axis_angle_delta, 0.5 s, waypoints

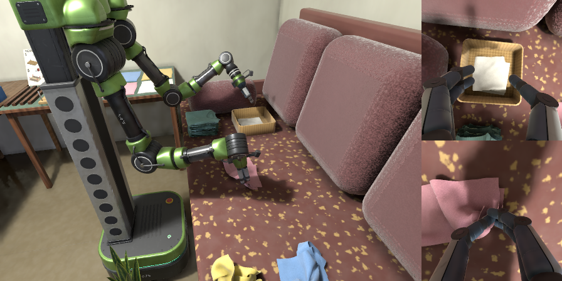R 530 -276 744, 21 0 -98, -2 -100 0, 0, tips 0 -2 145, 12 1 145, -12 10 148. L 679 208 883, 50 0 -87, 1 -100 0, 60, tips 0 39 145, 12 -38 146, -12 -38 146. Base. Camera 322 -1043 1454, 9 83 -55, 99 -14 -5

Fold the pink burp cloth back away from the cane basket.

right position: 0.0 -2.2 -1.8; rotation: -0.69 -0.30 -0.65 0.1; thumb: 0.0 2.6 -1.7; index: 0.0 -1.7 -0.9; middle: 0.0 -2.6 -1.3
left position: 0.0 0.0 0.0; gripper: 6.0; thumb: 0.0 0.0 0.0; index: 0.0 0.0 0.0; middle: 0.0 0.0 0.0
base: 0.0 0.0 0.0
